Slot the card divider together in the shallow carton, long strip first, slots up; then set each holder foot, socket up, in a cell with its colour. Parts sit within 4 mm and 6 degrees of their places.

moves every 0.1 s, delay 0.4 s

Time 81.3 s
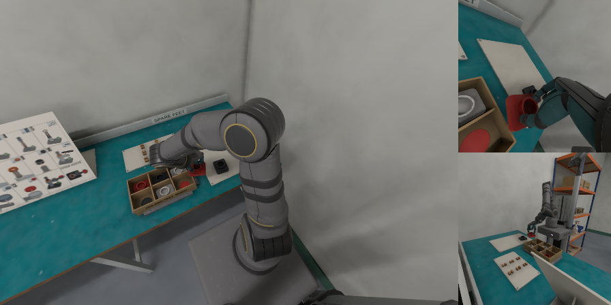C552 R464648342500600500566500575020t514516605i514560605m505537553e507553299

R484507491500487500500
hold
hold
hold
hold
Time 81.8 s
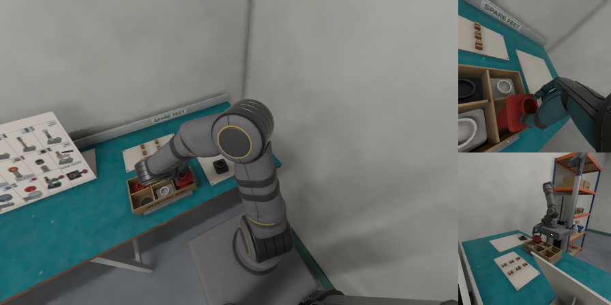C552 R451650335501600501540499592020t514516605i514560605m505537553e503554299

hold
hold
R501499501
hold
hold
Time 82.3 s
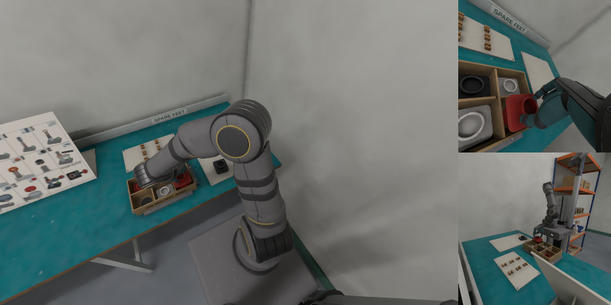C552 R450651334501600501537499593020t514516605i514560605m505537553e503554300

R502507501500499502500
R503516501500499503500
R503524501
R502527501500499501500
R501526501
R501525501t501516497i501485497
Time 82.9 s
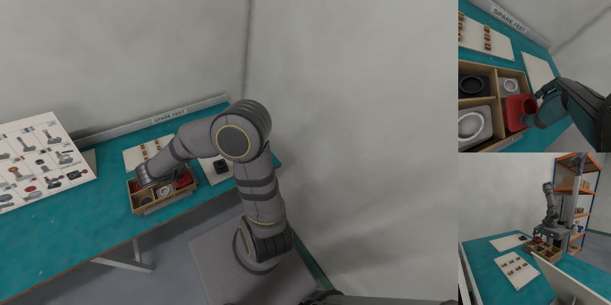C552 R450652334500600501537500593020t514516605i514560605m505537553e503554300

R501517500t500505499i500495499
R501509500t500499500i500501500
Rt500498500
R501500501t500498500i500501500
Rt500498500i500502500
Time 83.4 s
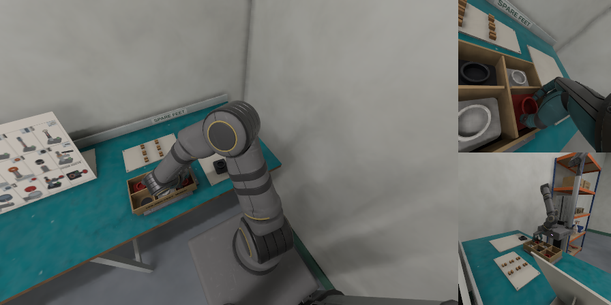C552 R451664335498600501536500593020t514517605i513561606m505537553e499559306

Rt500497500i500503500
hold
R500497500i500502500m500499503
R500485500t499500500m500499506
R502471501t499499500i500503500m500499507
R511459507t499497500i500504500m500500505
R523456513500499500500m500500504
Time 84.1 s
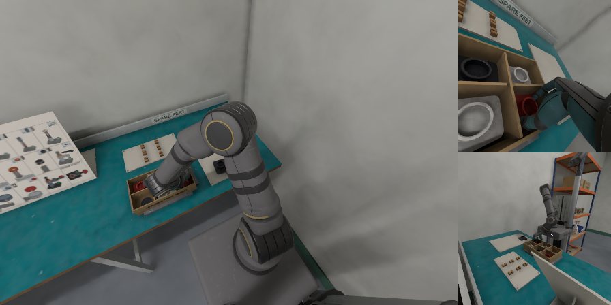C552 R451665335498600501536500593027t514512605i513565606m505537553e498560307

R538467523i499502500
R549481530500499499500
R556495534500499499500
R558501535499499499500
R558507535500499499500
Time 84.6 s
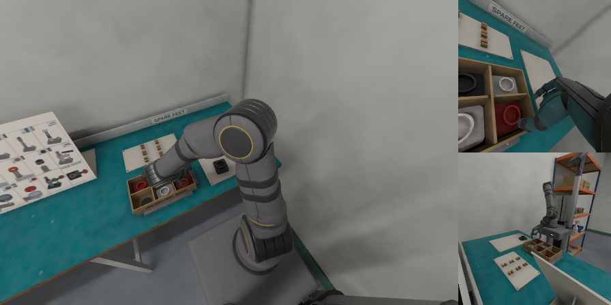C552 R455652337498600501535500594031t513509605i513569606m505536561e504553299

R554513533500499499500
R542521526500499499500
R528525517
R514520509e507506523
hold
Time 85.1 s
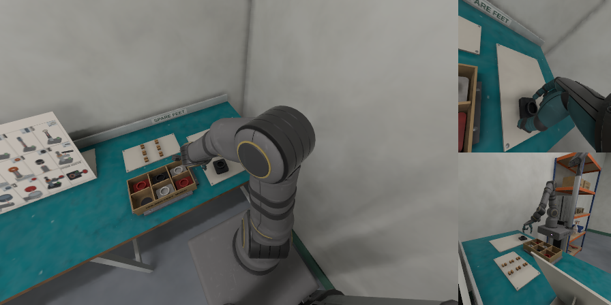C552 R478650351499600500534500594031t513509605i512569606m505536562e512548287

hold
R500500500
hold
R500501500
R500506501500499500500
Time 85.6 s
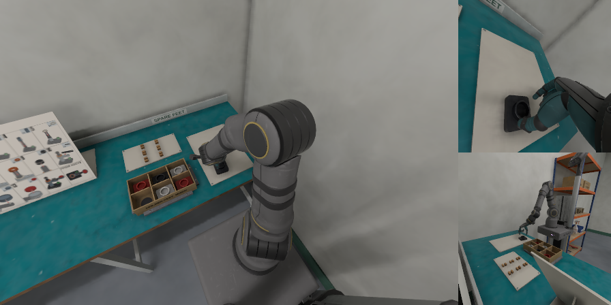C552 R488658357499600500533500594031t513509605i512569606m505536562e515550295

R500512502500499499500
R500516502
R499516502t499503500i500498500
R500512501t499505500i500496500
R500507500t500505500
Rt500504500i500495500
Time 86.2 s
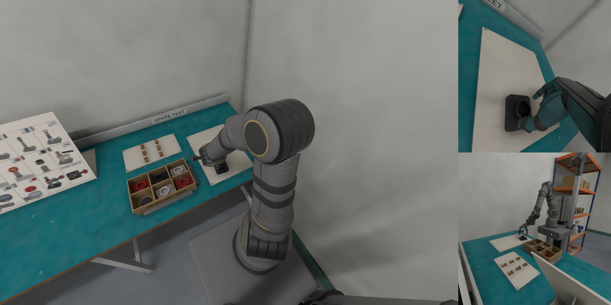C552 R488660357500600500533500595031t513509605i512569606m505536562e516551297

R501501500t500504500i500495500
Rt500504500i500494500
Rt500504500i500494500
Rt500503499
Rt501510498i502489498m500500499
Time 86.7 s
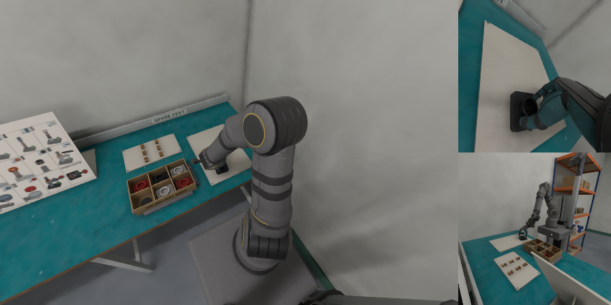C552 R488665357500600500532500595025t513513605i512565606m505536562e516553302

Rt501517496i502483495m500500497
Rt502520495i503481494
Rt501521495i502480494m500500497
Rm500500497
hold
R500497500m500500497
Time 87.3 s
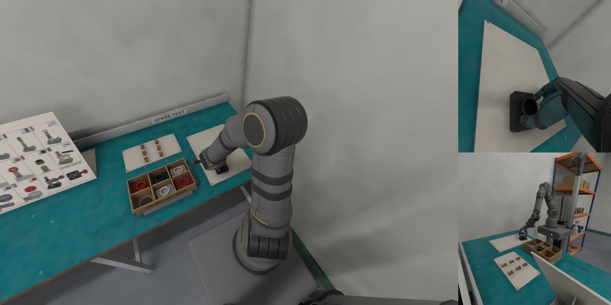C552 R488665357500600500532500595020t513516604i513560606m506536561e516553302

R500485500
R499471500500499500500
R495459498500493500500m500501498
R488457494500487500500
R479465488500481500500
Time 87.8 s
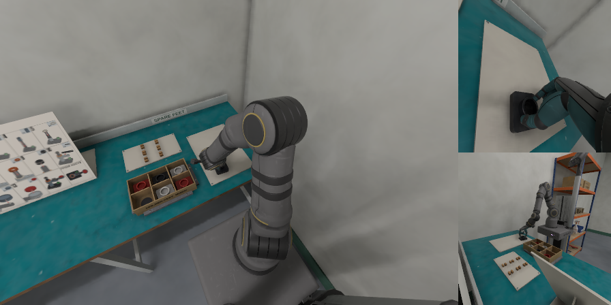C552 R488665357500600500532500595019t513516605i512560605m506536556e516553302

R470476484500478500500
R465488480500476500500
R462495479500475500500
R461498478500475500500
R461499478499475500500
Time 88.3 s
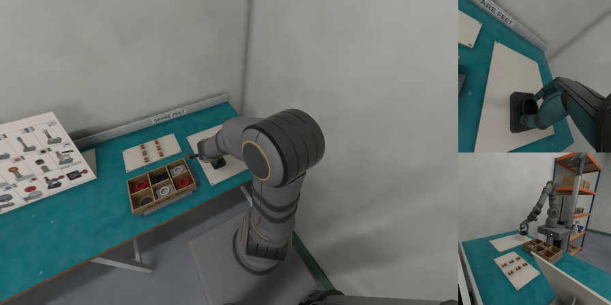C552 R483650355500600500518500598020t512516605i512560605m506537554e514548285

R461500479499476500500
R462500479499476501500
R461500479500476501500
R461499478500476501500
R461499478500475500500
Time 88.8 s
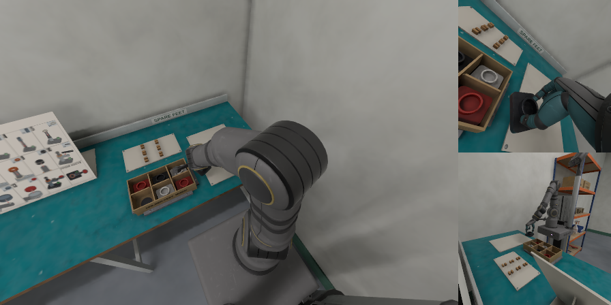C552 R467648345501600500481500598020t512516605i512560605m506537554e512547278

R462499479500475500500
R462499479499475500500
R462499479500476501500
R461499478500476501500
R461499478500476500500e498507531
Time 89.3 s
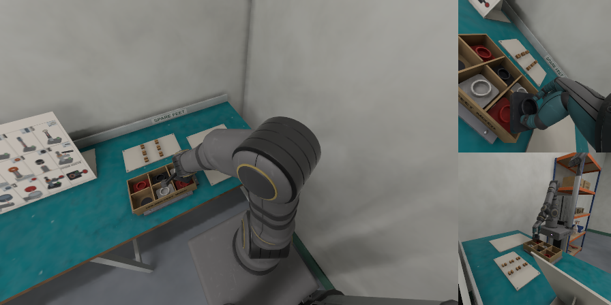C552 R450648336501600501448500585020t512516605i512560605m506537554e512547280

R461500478499476500500e498510536
R462500479499476500500
R462501479500475501500
R462502479500476501500
R466506481500477501500
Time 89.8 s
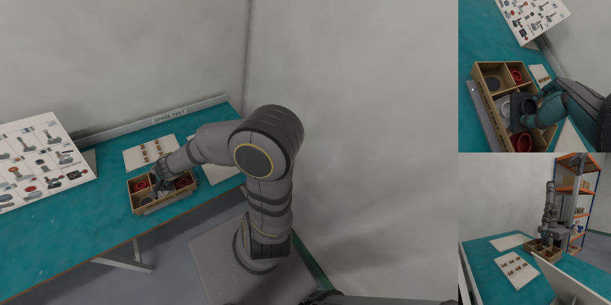C552 R434648327501600501421500561020t512516605i512560605m506537554e510549288

R472509484499480500500
R482508490500486500500
hold
hold
hold
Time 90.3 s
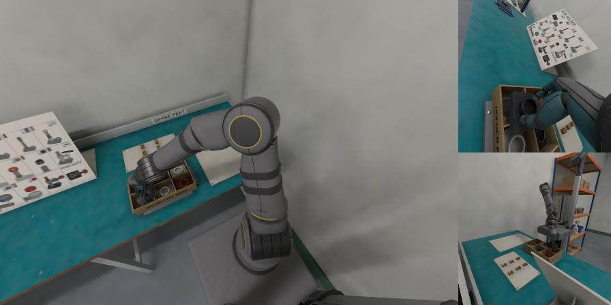C552 R418650318500600501405500530020t512516605i512560605m506537554e508556305

hold
R501503501495501501500
R501508501491501501500
R501518501491501501500
R501524501
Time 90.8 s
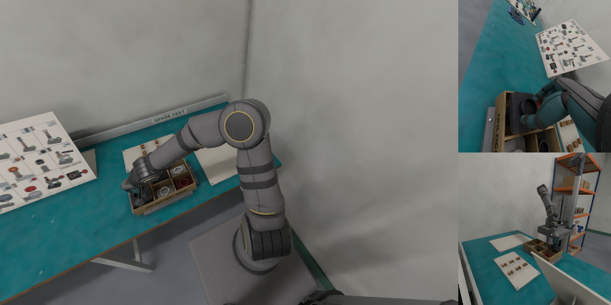C552 R414652316500600501402500521020t512516605i512560605m506537554e505560311

R501528500
R500528500500499500500t501516497i503485497m500501499
R501520500t500506499i501495499m500500499
R501511500500499500500t500499500i500501500m500499500
Rt500498500m500499501
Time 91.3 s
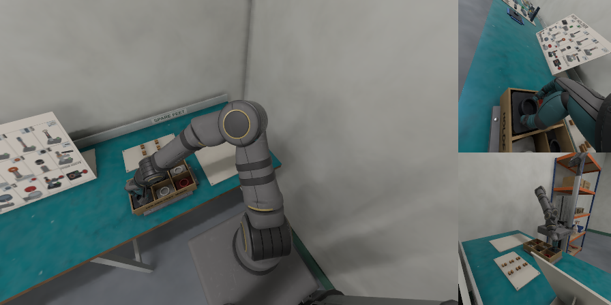C552 R414658316499600492402501522020t512516605i512560605m506537554e505565316

Rt500498500i499501500
Rt500498500i500501500
Rt500496500i500504500m500500501
Rt501498500i501505500m500500505
Ri501503500
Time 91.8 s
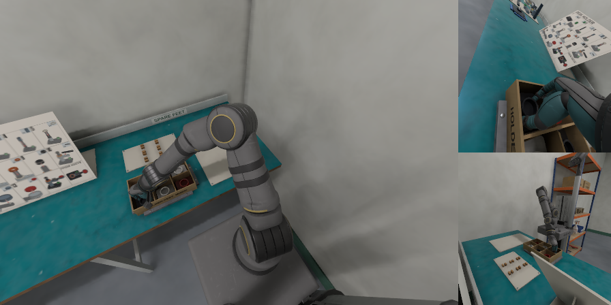C552 R414665316500600492402501521023t512514605i512563606m506537554e499565315

R500494501m500500505
R500481501m500500504
R501465501501500502500m500500503
R503453503502500506500m500500502
R505449507504500511500t500495500i500505500
R508452513506500515500t500490500i500510500
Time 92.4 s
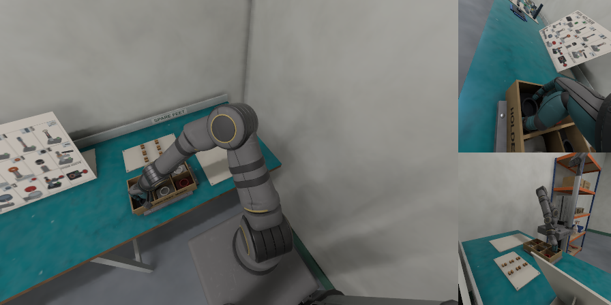C552 R414664316500600492402501521027t513512605i513567606m506537559e499565315

R512457521507500518500t500487500i500513500
R515463528508500520500e511470449
R517469532508499520500e505478455
R516474532508500518500e503486469
R513480527506500514500e504494483
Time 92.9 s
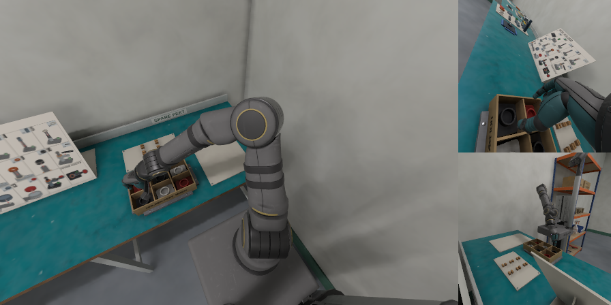C552 R415645319487599498403487521037t513506605i513574606m506536562e511559311

R508488517
hold
R501499502500500501500
hold
hold
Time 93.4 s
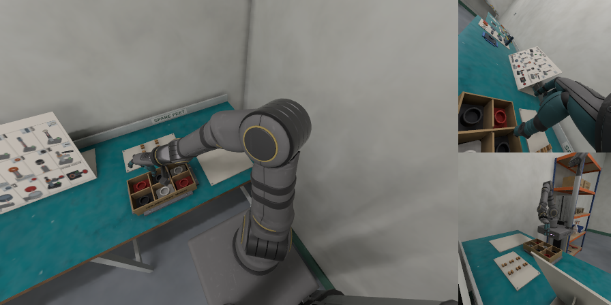C552 R421633331462592508410461518048t513498605i513580606m506536562e515550295

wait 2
R500500500
hold
R499501499
hold
R500500500
hold
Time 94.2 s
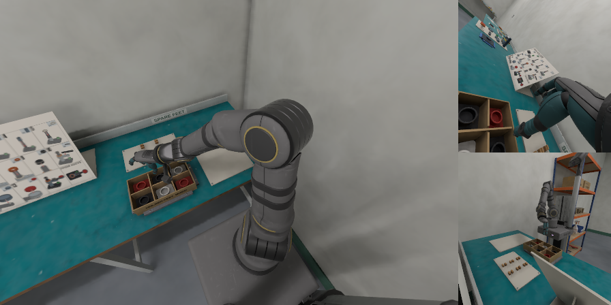C552 R421632332460591508410459518048t513498605i513580606m506536562e515550294

hold
hold
hold
hold
hold
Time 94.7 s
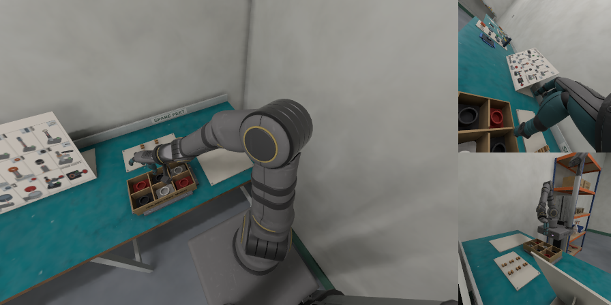C552 R421632331460591508410460518048t513498605i513580606m506536562e515550294

hold
hold
hold
hold
hold
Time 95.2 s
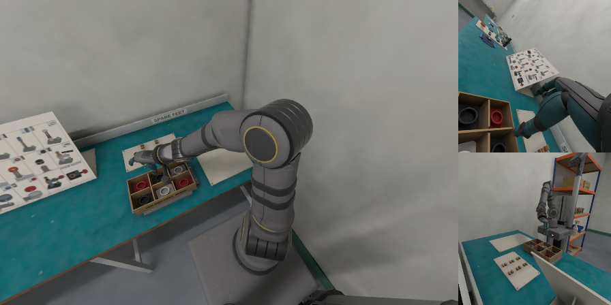C552 R421632331460591508410460518048t513498605i513580606m506536562e515550294

hold
hold
hold
hold
hold
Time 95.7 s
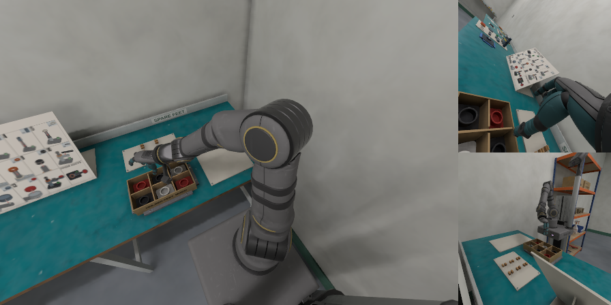C552 R421632331460591508410460518048t513498605i513580606m506536562e515550294

done
